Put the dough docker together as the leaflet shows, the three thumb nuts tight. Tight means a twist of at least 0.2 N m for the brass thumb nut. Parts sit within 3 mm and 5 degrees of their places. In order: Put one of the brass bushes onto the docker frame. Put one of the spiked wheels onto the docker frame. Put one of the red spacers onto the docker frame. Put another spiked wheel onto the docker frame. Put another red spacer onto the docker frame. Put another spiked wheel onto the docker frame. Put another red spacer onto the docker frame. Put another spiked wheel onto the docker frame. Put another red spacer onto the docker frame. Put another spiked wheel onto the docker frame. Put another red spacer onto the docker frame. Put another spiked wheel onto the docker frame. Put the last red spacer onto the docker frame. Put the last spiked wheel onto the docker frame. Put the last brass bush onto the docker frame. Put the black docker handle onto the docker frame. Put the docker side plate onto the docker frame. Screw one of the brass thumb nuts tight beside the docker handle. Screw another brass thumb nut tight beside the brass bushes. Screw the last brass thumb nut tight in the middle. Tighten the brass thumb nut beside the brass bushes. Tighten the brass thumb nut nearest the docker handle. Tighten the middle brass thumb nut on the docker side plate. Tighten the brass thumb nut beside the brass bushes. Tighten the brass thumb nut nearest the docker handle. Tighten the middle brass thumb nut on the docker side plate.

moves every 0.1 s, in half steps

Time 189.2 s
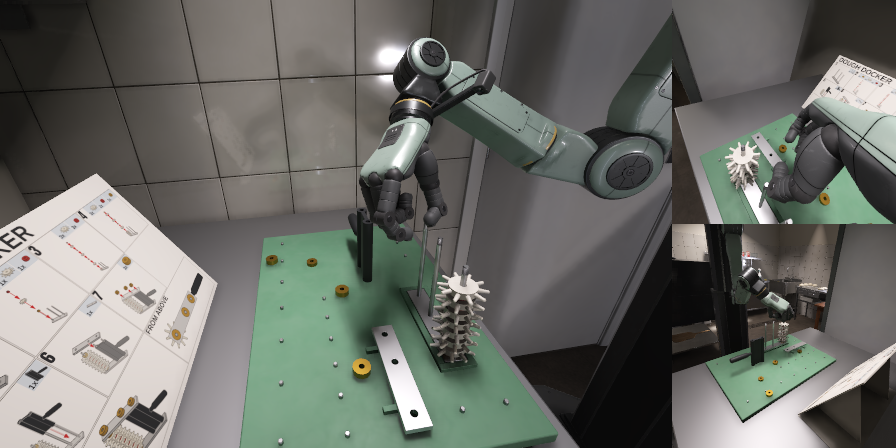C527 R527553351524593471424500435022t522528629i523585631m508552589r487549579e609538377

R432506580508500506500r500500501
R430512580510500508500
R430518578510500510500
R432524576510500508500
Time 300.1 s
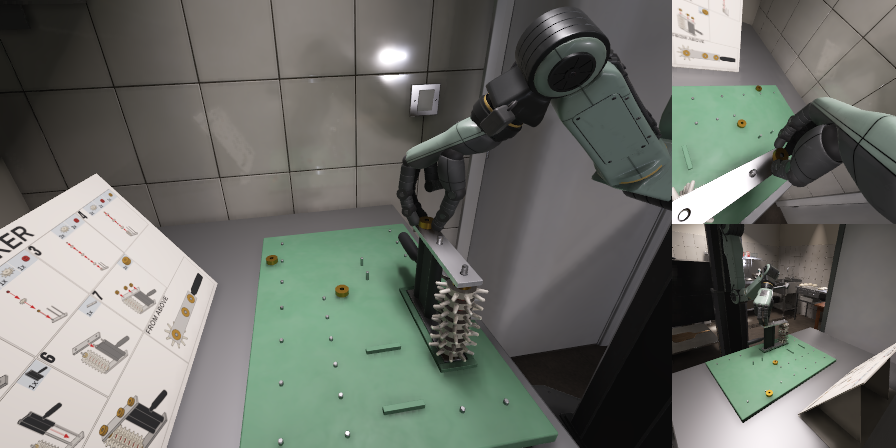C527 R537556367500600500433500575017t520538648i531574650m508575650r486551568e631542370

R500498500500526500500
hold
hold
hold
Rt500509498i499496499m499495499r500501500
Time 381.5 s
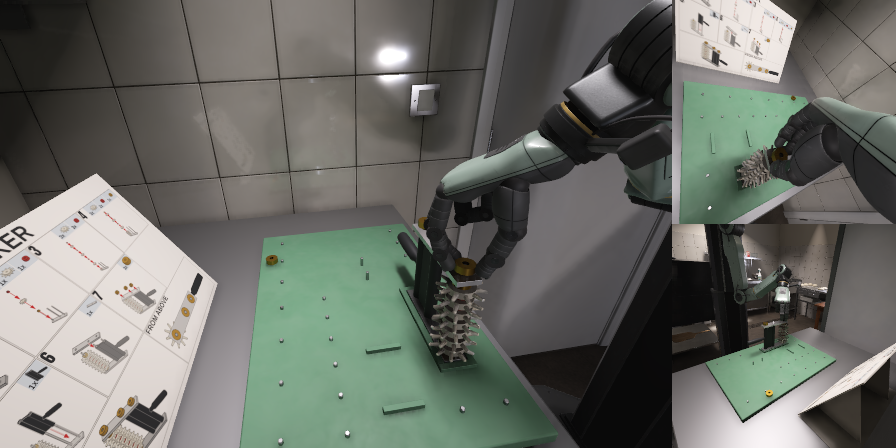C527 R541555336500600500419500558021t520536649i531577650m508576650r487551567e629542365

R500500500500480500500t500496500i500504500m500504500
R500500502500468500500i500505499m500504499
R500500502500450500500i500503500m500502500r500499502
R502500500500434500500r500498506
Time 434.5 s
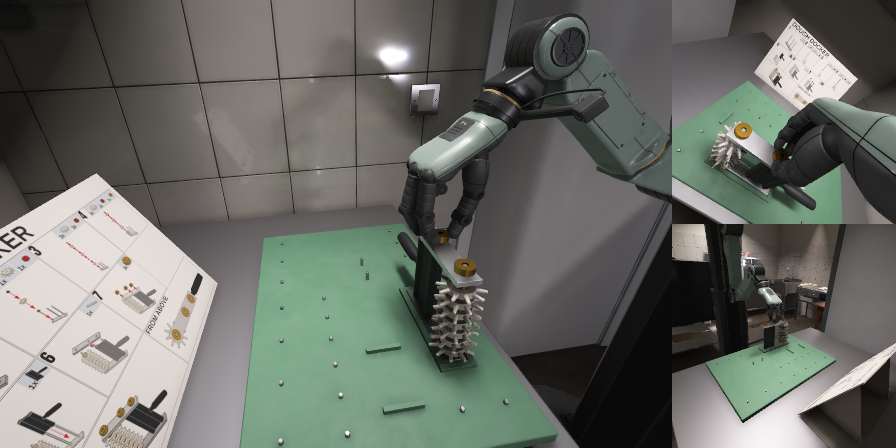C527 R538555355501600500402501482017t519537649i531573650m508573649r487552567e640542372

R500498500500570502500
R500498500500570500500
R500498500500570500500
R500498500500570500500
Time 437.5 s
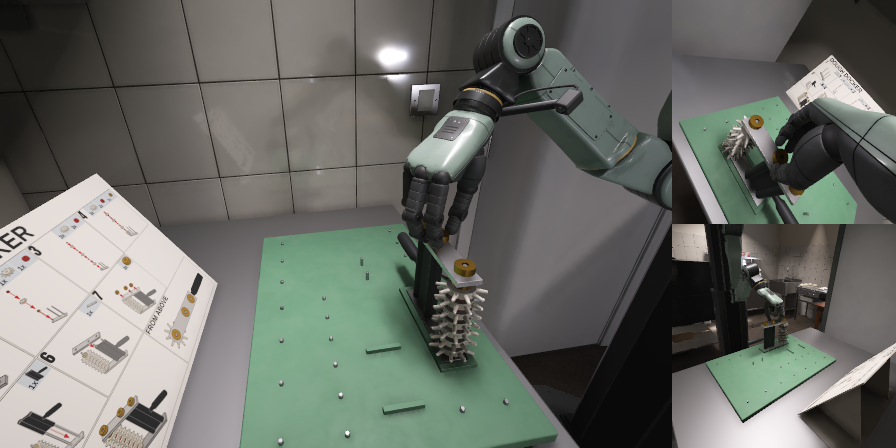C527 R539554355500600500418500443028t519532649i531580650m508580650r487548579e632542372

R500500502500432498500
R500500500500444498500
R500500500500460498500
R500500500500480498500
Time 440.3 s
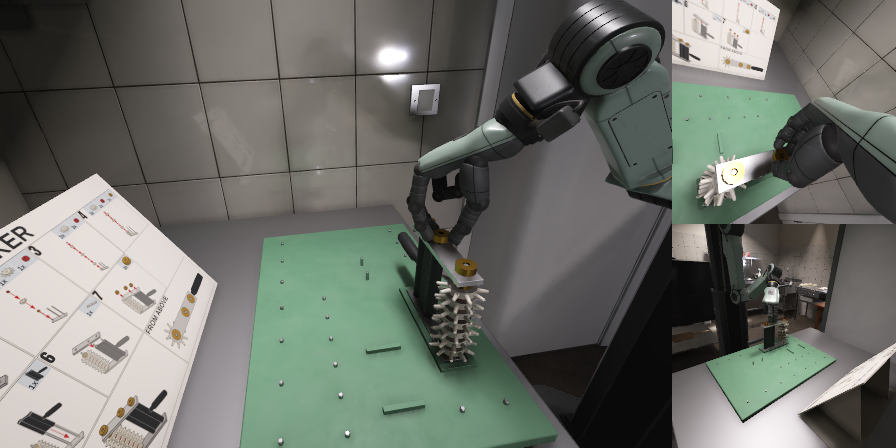C527 R539555355500600500421500561017t520537648i531572650m508574650r487550569e632542369

R500498502500522500500
R500498502t500509498m500495499
Rt500508498i499496499m500496499
Rt500509498i498495499
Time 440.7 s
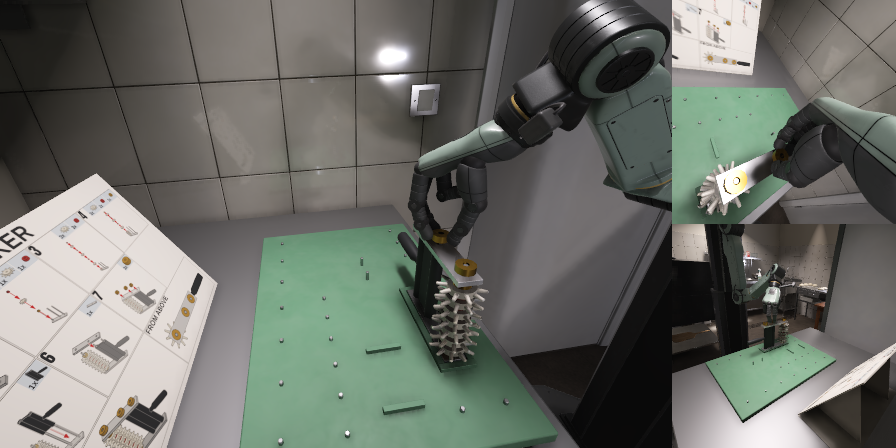C527 R539555355500600500430500572017t520537648i531572650m508574650r487552567e630542367

Rt500508498i499496499
Rt500506499i499497499m500497499
Rt500502500i500499500m500499500
Rt500500499i500501500m500501500
R500500500500498498500t500500499
R500500500t500499500i500501500m500501500
R500500500500496500500t500499500i500501500m500501500
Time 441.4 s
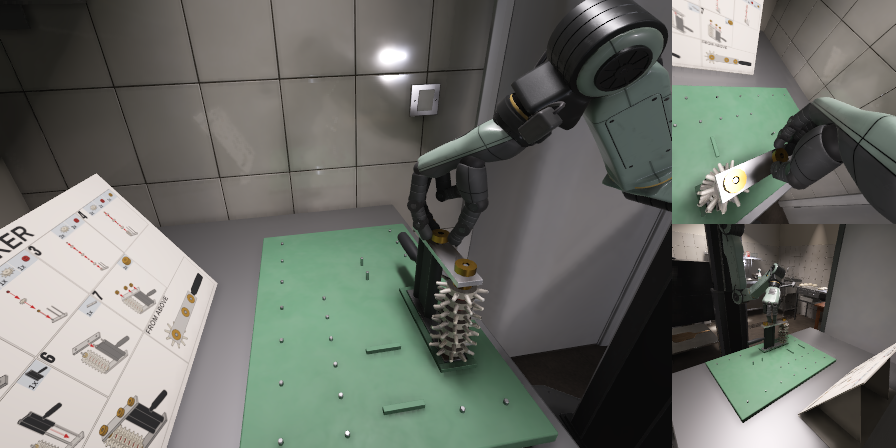C527 R539555355501600500430500571020t520535648i531574650m508575650r487552567e629542367

R500500500500492500500t500497500i500504499m500504499
R502500502500480500500i500504499m500505499
R502498500500466500500t500499500m500503500
R502498500500448500500i500502500m500502500r500498505
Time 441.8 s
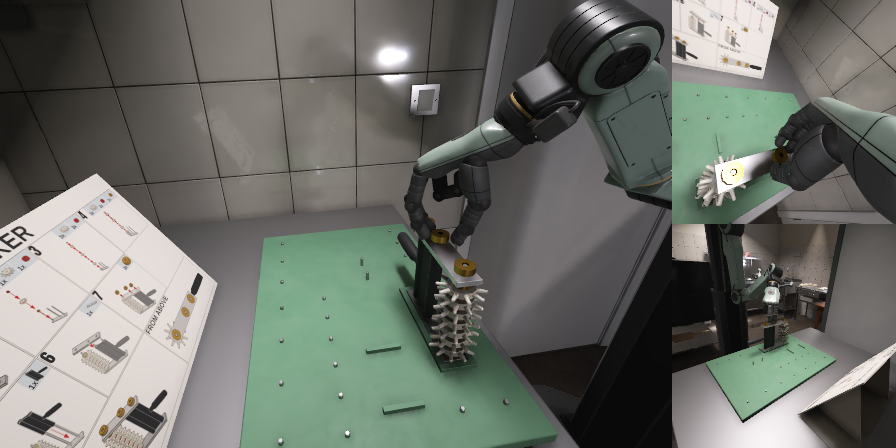C527 R539555355501600500422500563027t519532648i531578649m508579649r487552567e633542369

R500500502500434502500r500497508
R500502502498430502500r500498509
R500500500498430500500r500499507
R500498500500430500500
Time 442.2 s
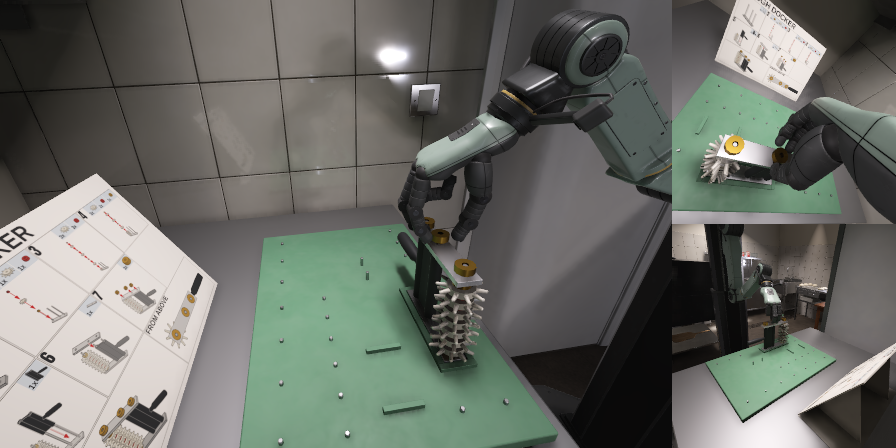C527 R539555355501600500402500519027t519533648i531579649m508580649r487549576e640542372

R500500500500428502500r500500502
R500500500498428500500r500500501
R500500502498430500500r500500501
R498500502498430500500
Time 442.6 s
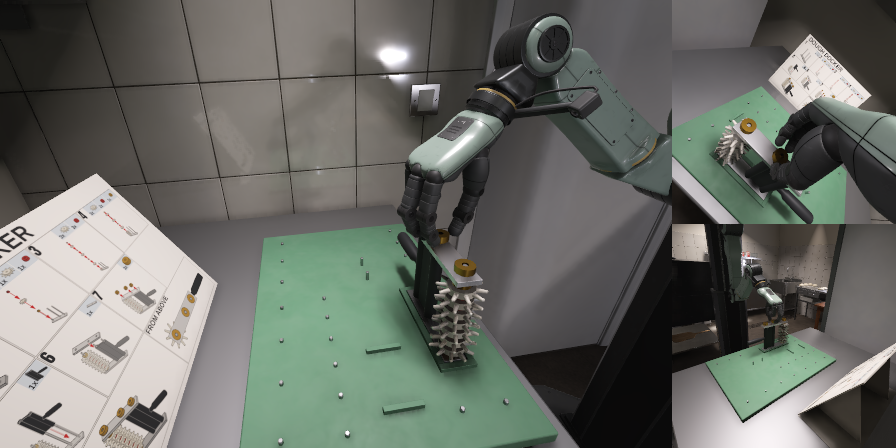C527 R539554355500600500406500465028t519533648i531579649m508580649r487548579e637542372

R498500500500430500500
R500500500500430500500
R500500500500432498500
R500500502500444498500
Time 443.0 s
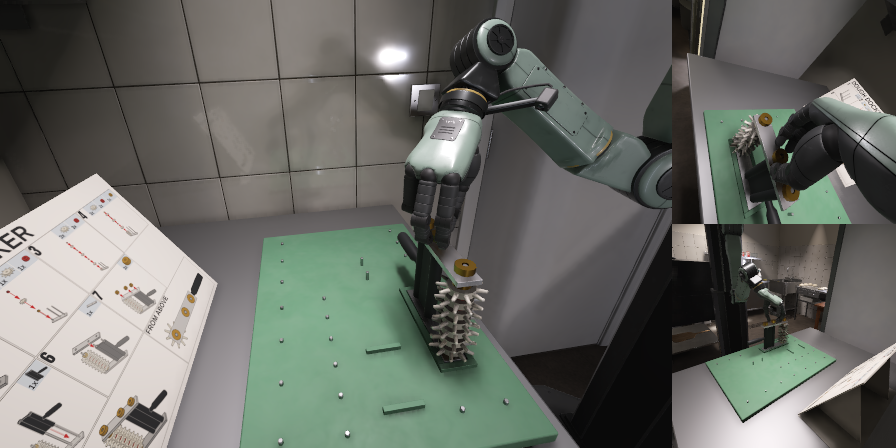C527 R539554355499600500442500418028t519533648i531579649m508580649r487548580e625541374

R500500502500462498500
R500500500500480498500
hold
hold
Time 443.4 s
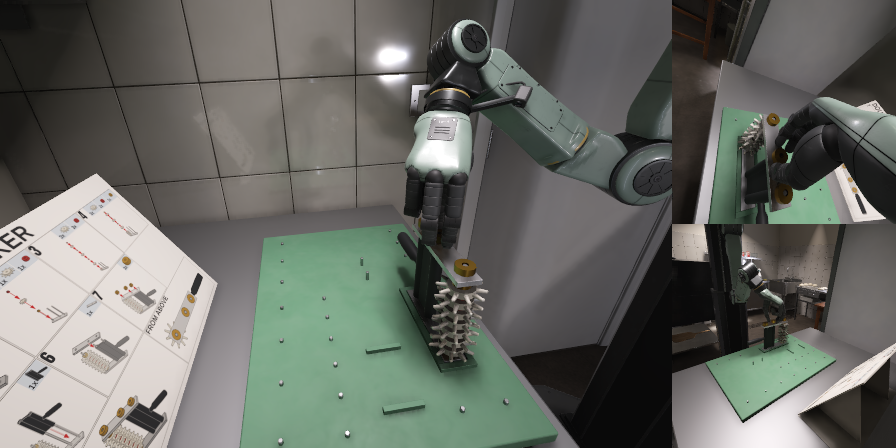C527 R539554355500600500459500409028t519533648i531579649m508580649r487548580e620540375

Rt500501500m500499500
R500502500500502500500t500504500i499497500m500496500
R498502500
R498500498500504500500t500503500i500497500m500496500
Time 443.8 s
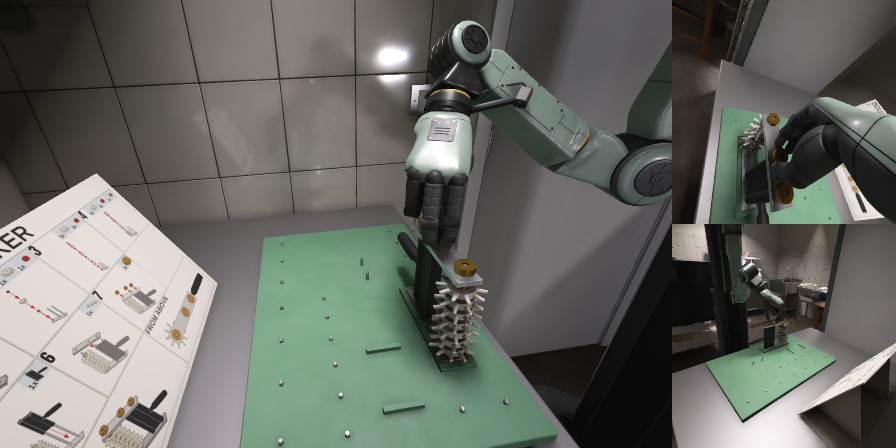C527 R538555355500600500458500409022t520535648i531577649m508577650r487548580e620541375

R500500498500506500500t500498500i500497500m500496500
R500500500500508500500m500496500
R500500500500518500500i500497500m501500500
R500500500500532500500i500497501m500501500
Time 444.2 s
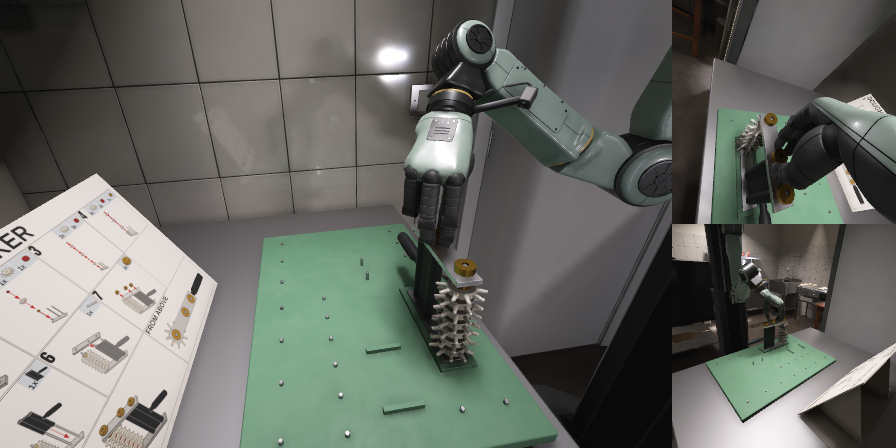C527 R538555355500600500453500412021t519534648i531574649m508574650r487548580e622541374

R502500500500548500500i500497500
R502500500500564500500t500502500i499500500m500498500
R502500500500570500500t501507499i499499499m500496499r500500498
R500500500502570502500t501511497i499496498m500494497r500500496
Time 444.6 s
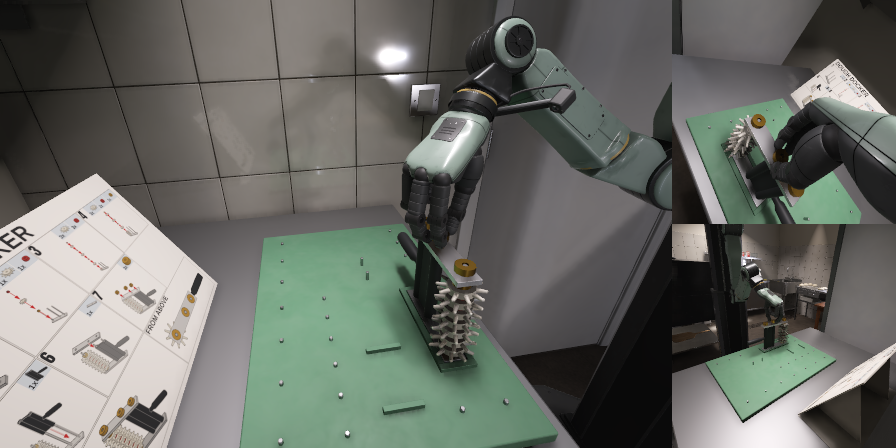C527 R539555355501600500422500438021t519534648i531573650m508575650r487548580e633542372

R500500502502570502500t501512497i499494498m500494497
R500500502500572502500i499494498m500493497r500500496
R500498500500572500500m499494498r500500497
R500498500500572500500r500500497
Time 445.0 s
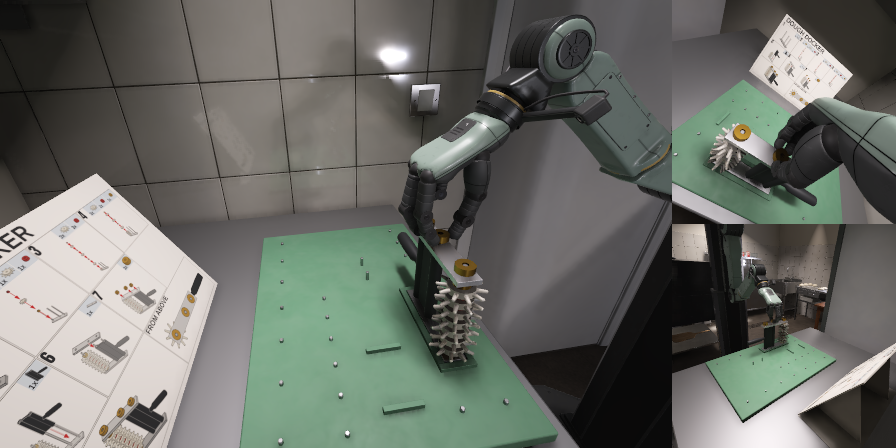C527 R539555355501600500400501494018t520536648i531573650m508574649r487549574e641542372

R498500502502570500500r500501497
R500500502502570500500
R500498500500572500500i499494498r500501497
R500498500500570500500
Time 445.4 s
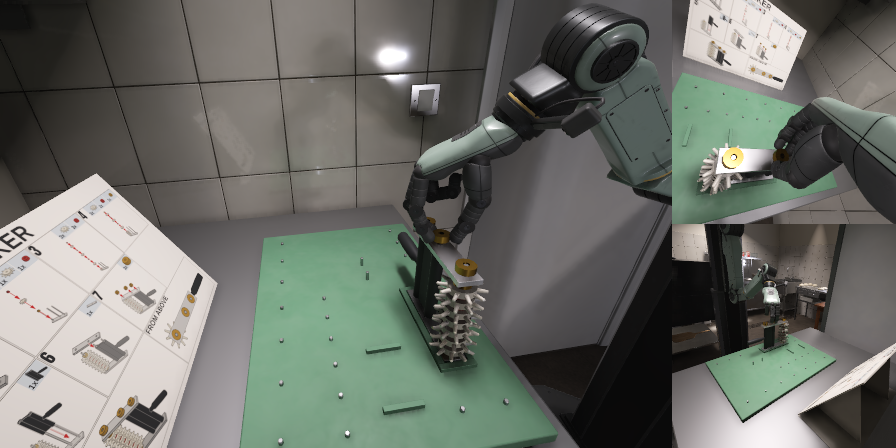C527 R539555355500600499411500546018t520536648i531573650m507573649r487550571e636542371

R500500502502556500500r500501497
R500498500502540500500
R500498500500520500500
R500498502500506500500t500509498i499495499m500495499r499501499
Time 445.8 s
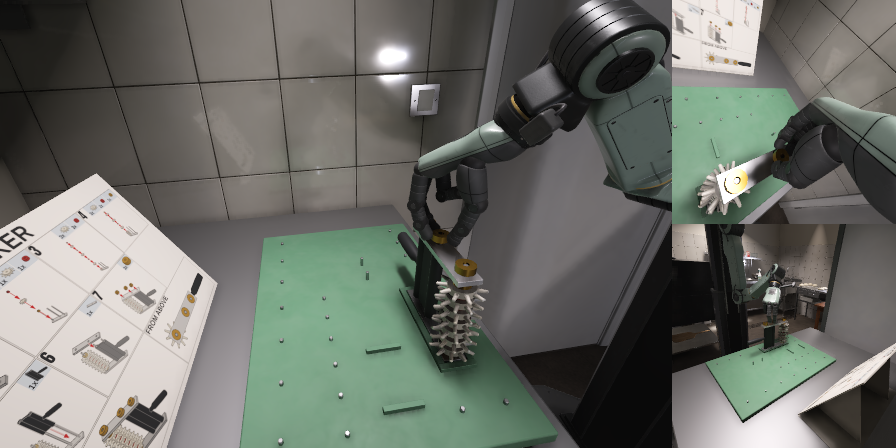C527 R538555355499600500430500572018t519536648i531573649m507574650r487551568e630542367

Rt501507499i499496499m501496499
hold
R500500500t501508498
Rt500506498i500497499m500497499
Rt500502500i500499500m500499500
Rt500499500i499500500m499500500
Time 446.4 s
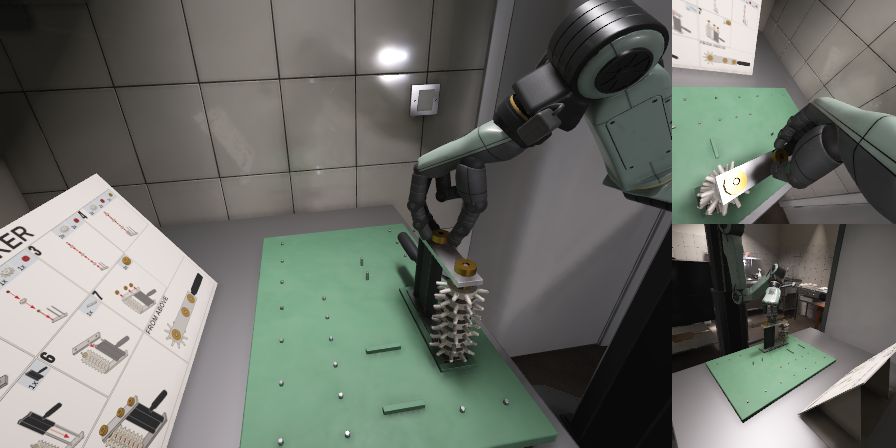C527 R538555355500600500430500572020t519535649i531573650m508574650r486551567e630542367

R500500500500498498500i500501500m500501500
R500500500500496498500t500499500
R500500500500496500500t500499500i500501500m500501500
R502500500500494500500t500497500i500503500m500503500
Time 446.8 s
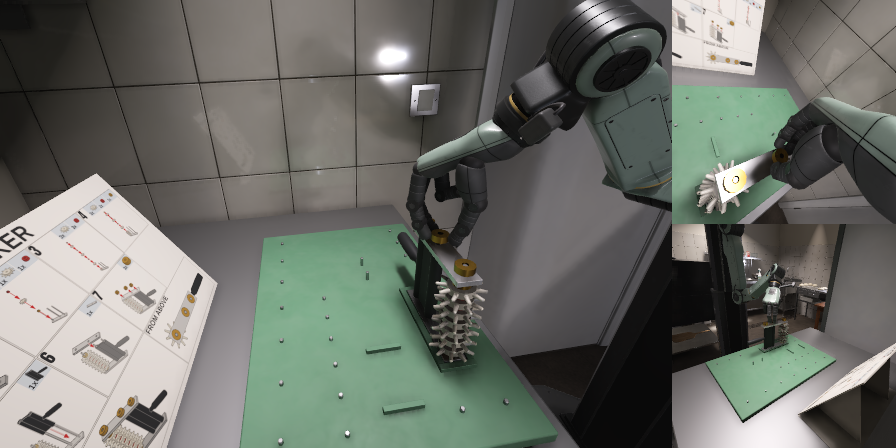C527 R538555355500600500429500570022t519533649i531575650m508575650r486551567e630542367

R502500500500482500500t500497500i499504500m500504500
R500500500500468500500t500499500m500503500
R500498500500450500500i500502500m500503500r500498504
R500498502498436500500t500501500r501497507
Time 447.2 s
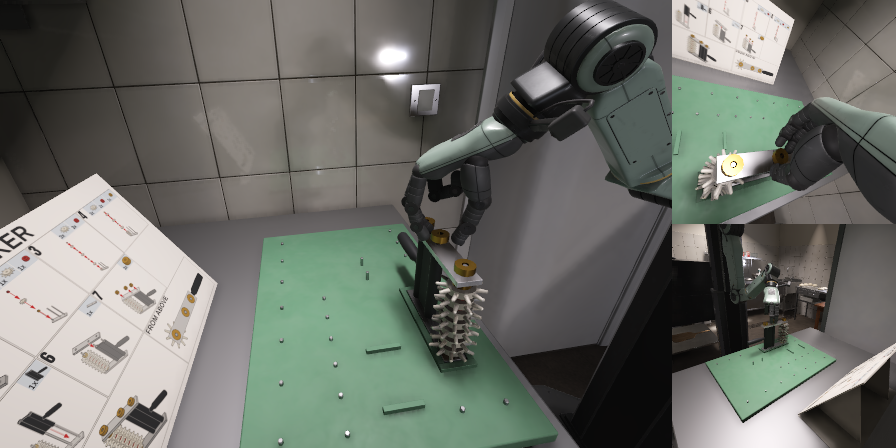C527 R538555355501600501411501546028t519532649i530579650m508580650r486550569e634542370

R502500502498430502500r501498509
R502500502498428502500r500499507
R500500500500428502500r500500505
R498500500500428502500r500500503
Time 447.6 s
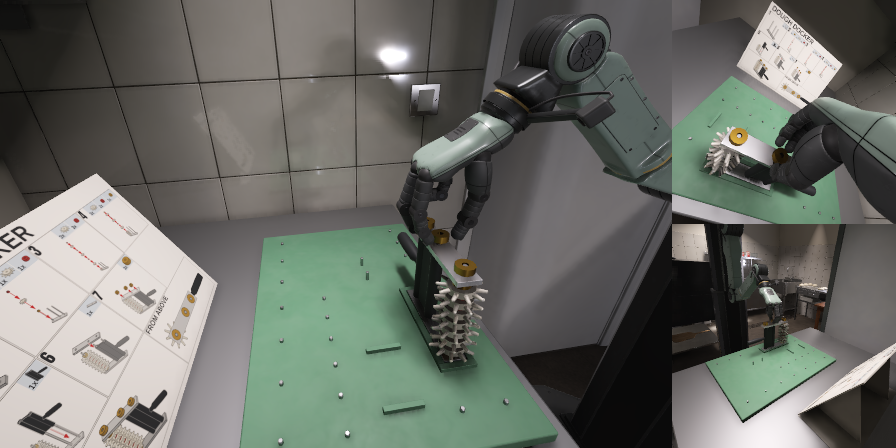C527 R539555355500600501400500500028t519532649i531579650m508580650r486548578e641542372

R498500500498430500500m500499499
R500500500498430500500
R500500502500430500500
R500500502500430500500
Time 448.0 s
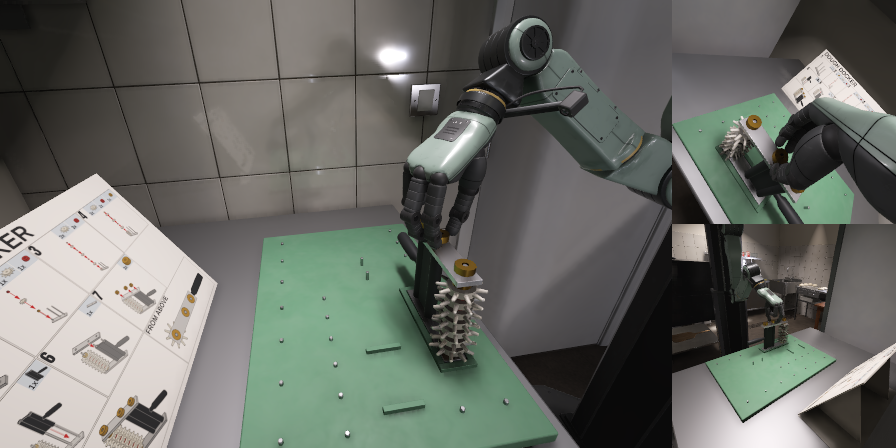C527 R539555355500600500418500443028t519532649i531579650m508579649r487549579e635542372

R500500500500428498500
R498500500500430498500
R498500502498444498500
R500500502498460498500
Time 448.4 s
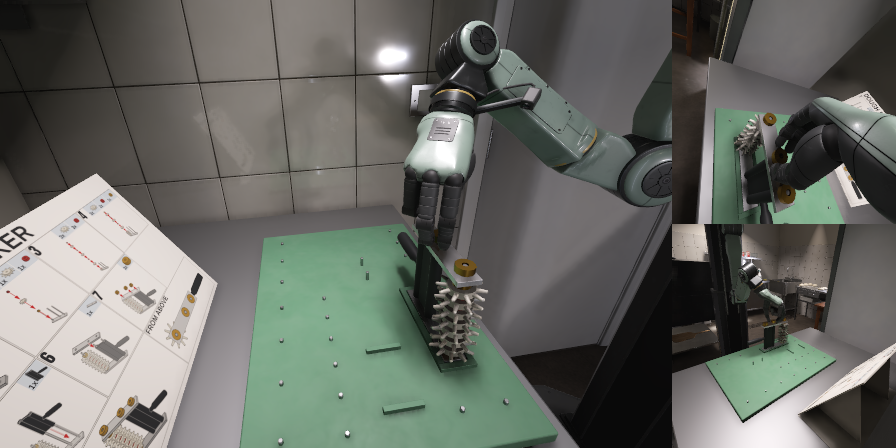C527 R538555355500600500453499412028t519532649i531579650m508579649r487549579e623541374

R502500500500480498500
hold
R500500498500500500500
hold
R500500500t500502500i500498500m500499500
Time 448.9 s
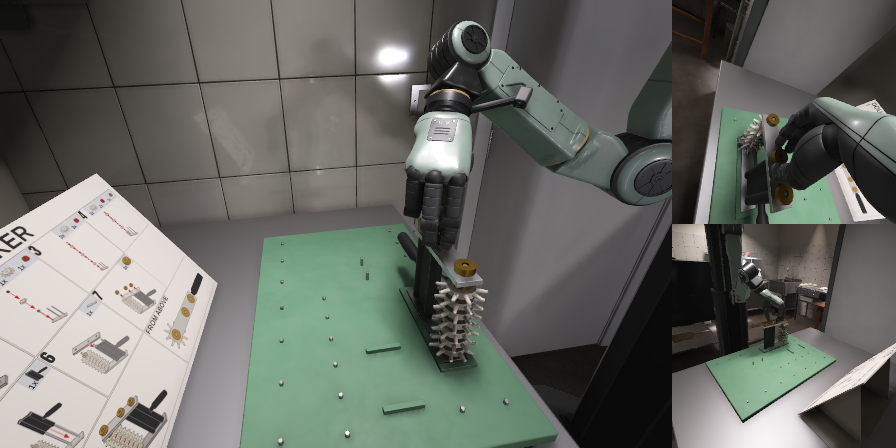C527 R538555355500600500458500409028t519532649i531579650m508579649r487549579e620541375

Rt500505500i500495500m500496500
Rt500505500i500495500
R502500500500502500500t500505500i500495500m500496500
Rt500499500i500495500m500496500
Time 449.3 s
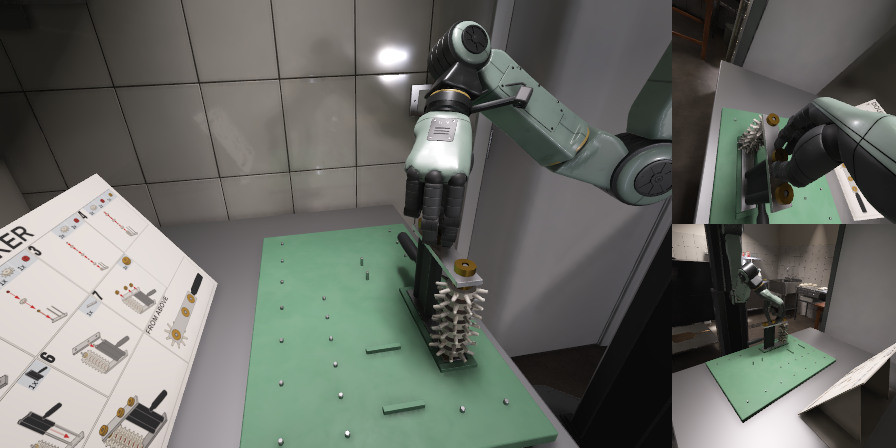C527 R539555355500600500457500410020t519536649i531574650m508576650r487549579e620541375

R500500498500504500500i500494500m500501500
R500502498500508500500t501506498i500498499m500499499
R502502500500518500500t501513497i499498498m500497498r500500497
R502500502500532500500
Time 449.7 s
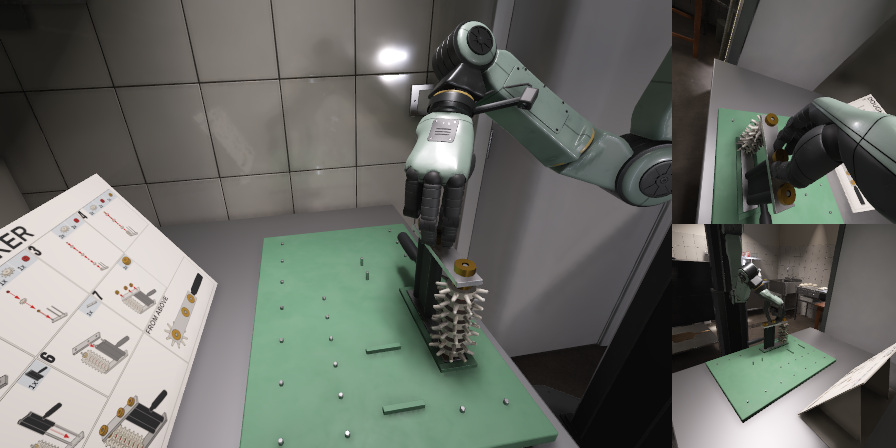C527 R539555355500600500453500412019t519535649i531572650m508575649r487549579e623541374

R500498500500550500500t502509498m500497499r500500496
R500498498502564500500i499496499m500496499r500500497
R500500498502570500500t502509498i499495499m500495499r500500497
R500500500500572502500t502510497m499494498r500500497
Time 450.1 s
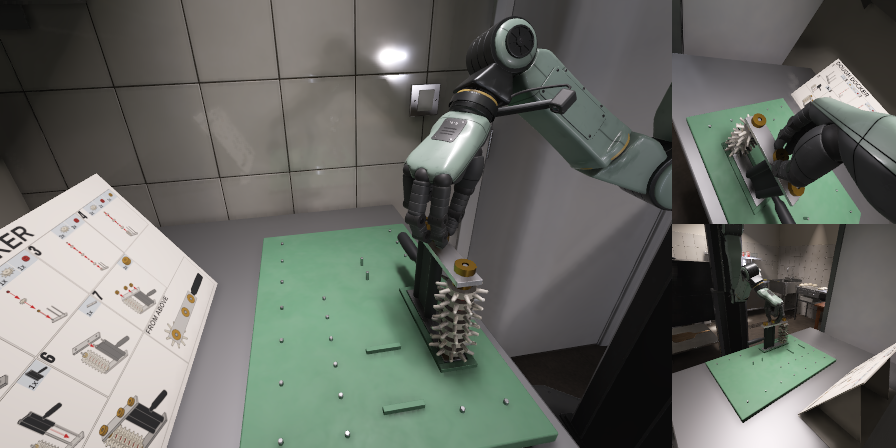C527 R539555355501600500418501443018t519537648i531573650m508576650r487549574e633542372

R500498500500572502500t502512497i499495499r500501497
R500500500500570500500i499494498r500501497
R500500500502570500500m500494498r500501497
R500498500502572502500r500501497
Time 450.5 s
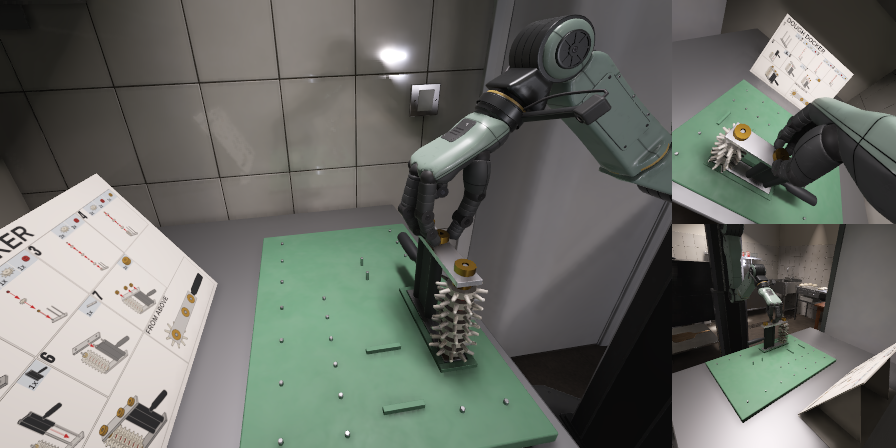C527 R539555355501600500400501494017t519538648i531573650m507575649r487550570e641542372

R500498500500572502500
R500500500500570500500
R500500500500570500500r500501499
R500498500502568500500
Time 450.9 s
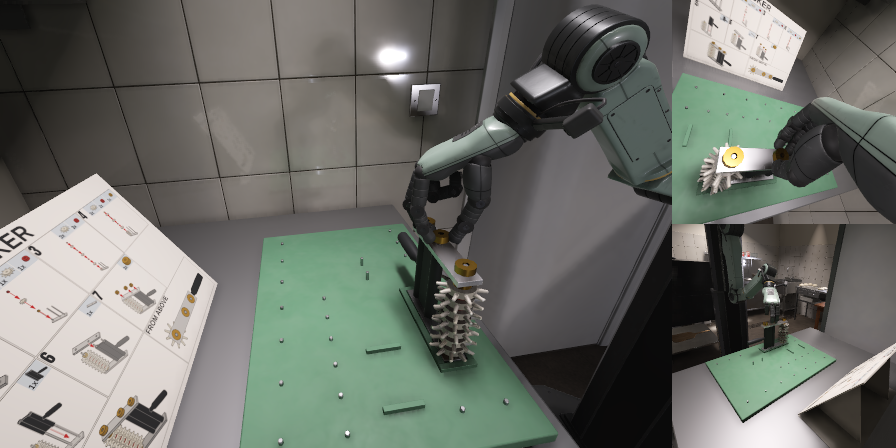C527 R539555355500600500408500540016t519538648i531573650m508575649r487550568e637542371

R498498500502556498500
R498498500500540498500
R500498502500522500500
hold
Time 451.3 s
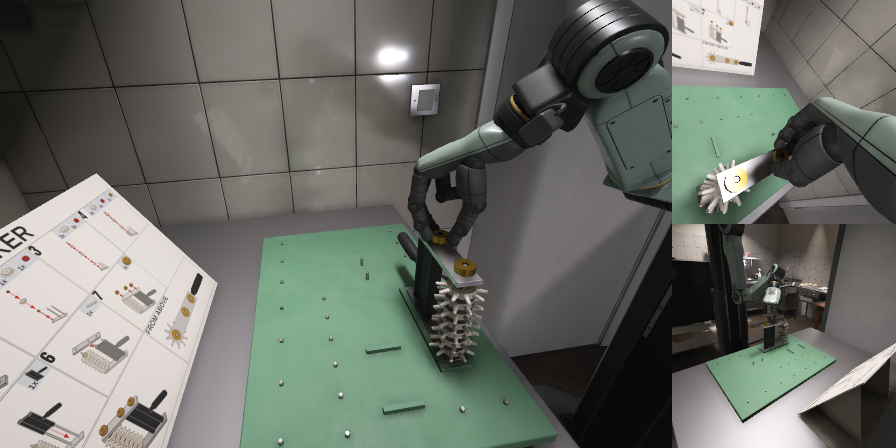C527 R538555355500600500430500572017t519538648i531573650m508575650r487551568e630542367

hold
hold
hold
Rt502509498i499495499m500496499
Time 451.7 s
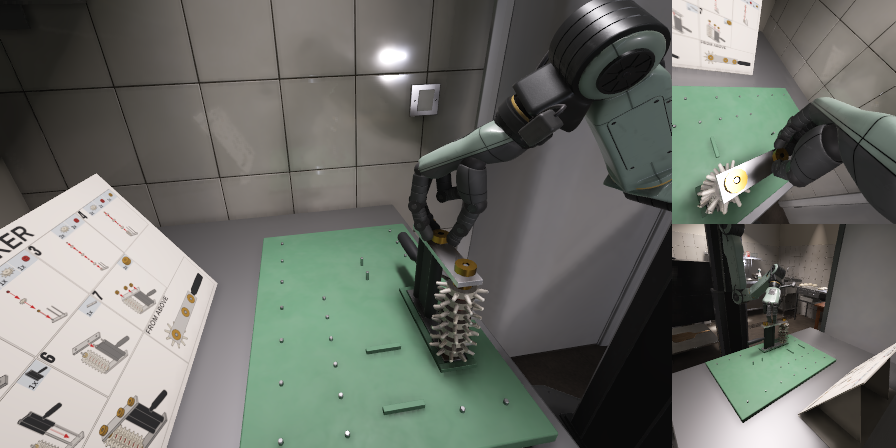C527 R539555355500600500430500572017t519538648i531573650m508575649r487551568e630542367

Rt501503499i500498499m500499499
R502498500500498500500t500499500i500501500m500501500
hold
R500500500500496500500t500499500i500501500m500501500
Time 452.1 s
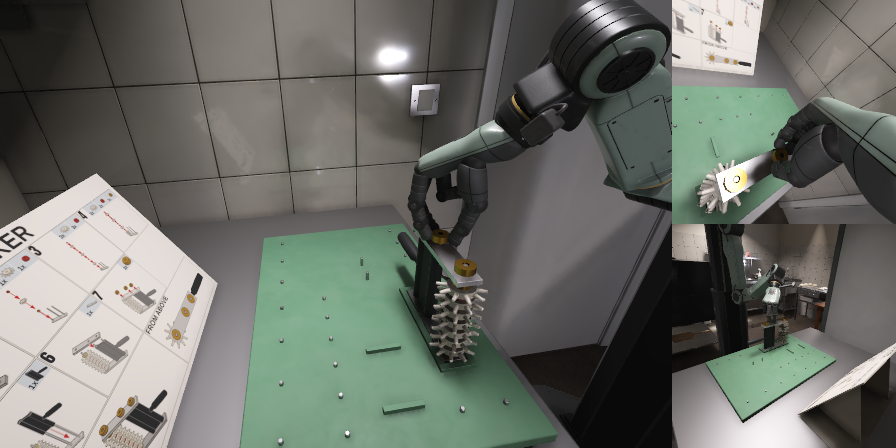C527 R539555355500600500430500571020t519536649i531574650m508576650r487551568e630542368

R500500500500492500500i500501500m500501500
R502500502500482500500t500497500i500503500m500503500
R502500500500468500500t500497500i499504500m500504500
R500500500500450500500i500503500m500502500
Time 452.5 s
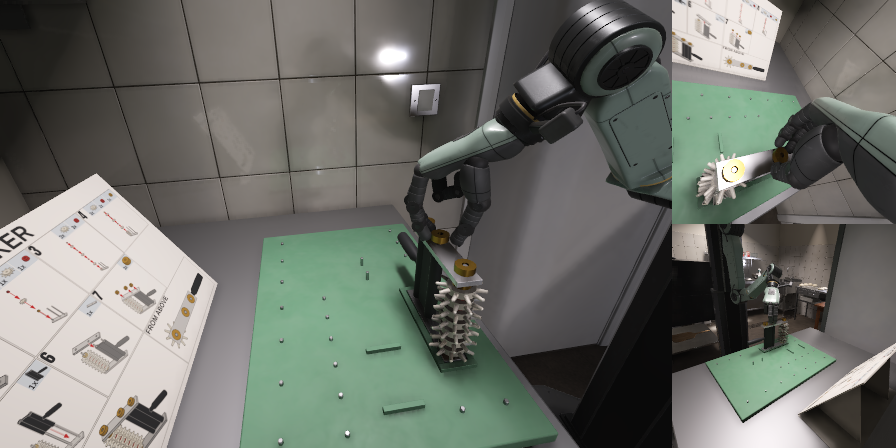C527 R539555354500600500417500556026t519533649i531578650m508580650r487551568e633542369

R500500502500436500500i500502500r500499503
R500500502498430500500r500498507
R500498500498428500500r500497508
R500498500500428500500r500499507
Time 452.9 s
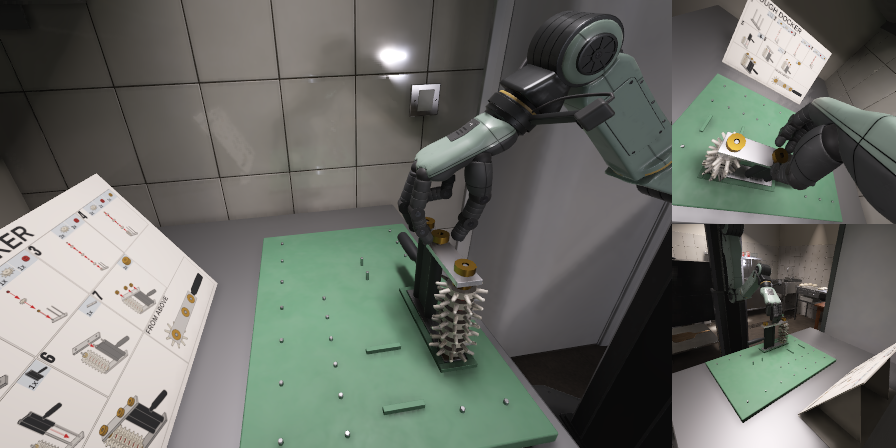C527 R539555355501600500400501506027t519533649i531579650m508580650r487548575e640542372

R500500500500430500500r500500505
R500500500498430500500r500500503
R500500500498430500500r500500502
R500500502498430500500
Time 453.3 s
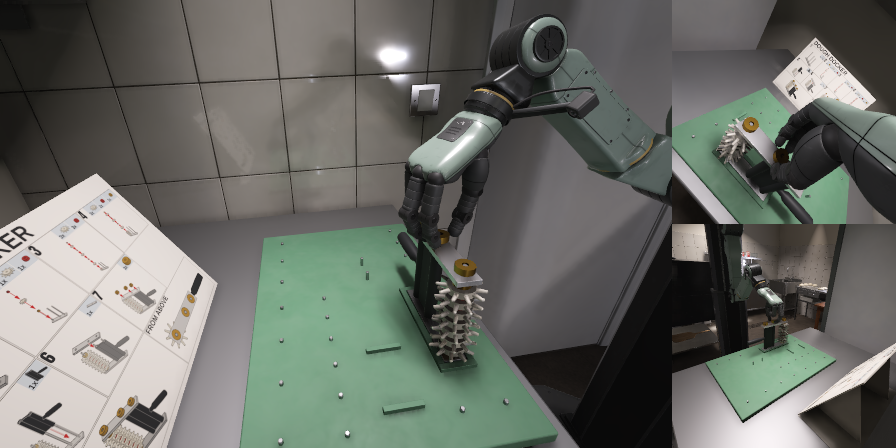C527 R539555355500600500411500454027t519533649i531579650m508580650r487549579e637542372

R498500502498428500500
R498500500500428500500
R500500500500432500500
R500500500500444498500
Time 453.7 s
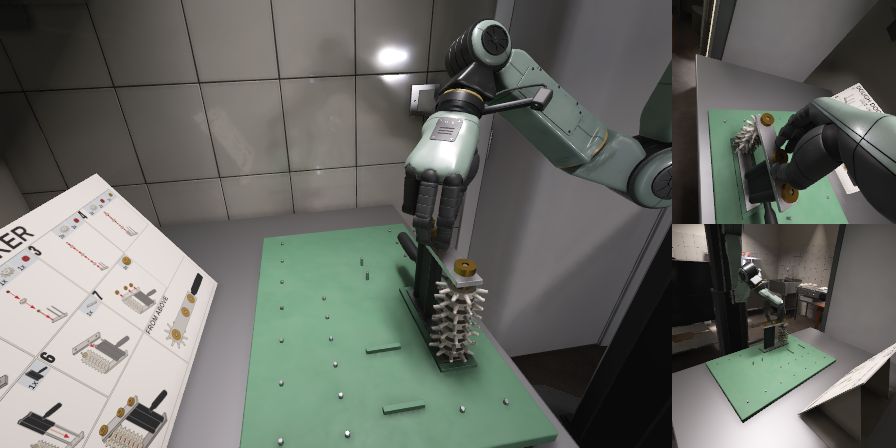C527 R539555355499600500442500419027t519533649i531579650m508580650r487549579e626541374

R500500502500460498500
R500500500500480498500
R500500500
hold
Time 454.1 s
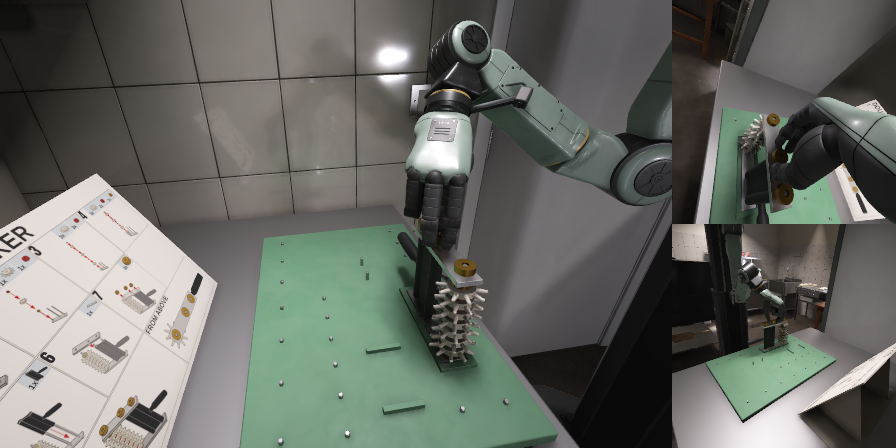C527 R539555355500600500458500409027t519533649i531579650m508580650r487549579e620541375

R500500500500500500500
R500500500
Rt501501500i500498500m500499500
Rt501505500i500495500m500495500
Ri500495500
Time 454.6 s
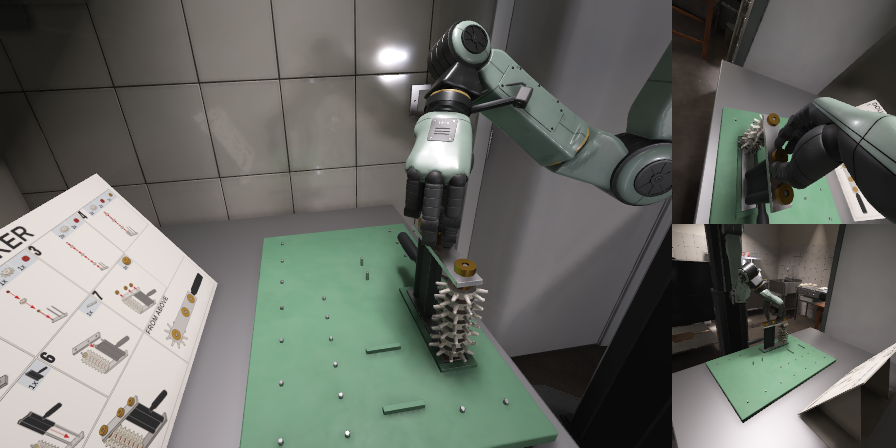C527 R539555355500600500458500409022t519535649i531576650m508577650r487549579e620541375

R500500500500502500500t500499500i500494500m501495500
R500500500500504500500i500494500m501495500
R500502500500504500500t500504499i499498499m500499499
R502502500500506500500t501509498i499497498m499498498r500500498
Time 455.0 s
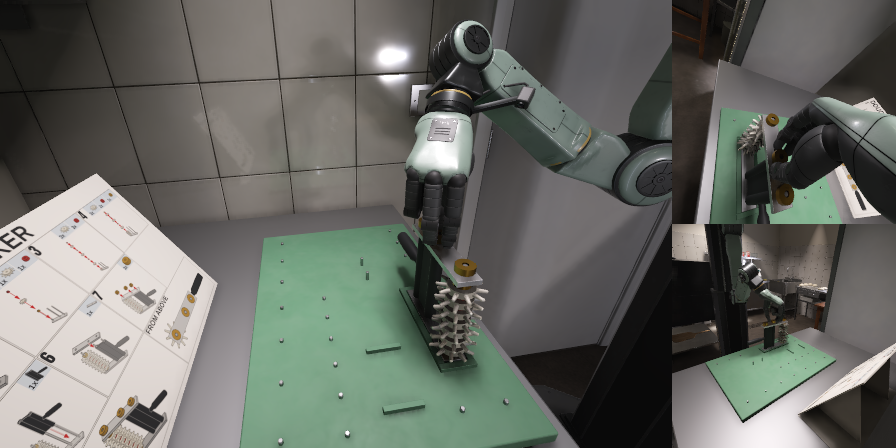C527 R538555355500600500456500410020t519534649i531572650m509574650r487549579e621541374

R502500502500518500500t501514497i499496498m499496498r500500496
R500500502500532500500t502514497i499495498m500495498
R500500500500550500500t502510498r500500497
R500500498500564500500t501507498i499496498m500495498r500500497
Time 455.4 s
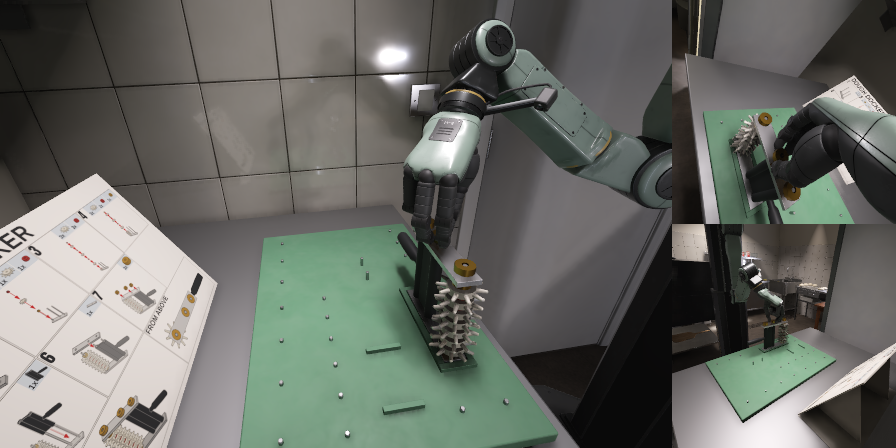C527 R539555355501600500436500423018t519537648i531573650m508575650r487549575e627542373

R500500500500570500500t501509498i499495499r500500497
R500500500502572502500t501510497m500494498r500501497
R500500500502572502500t502512497i499494499r500501497
R502500500500570502500r500501497
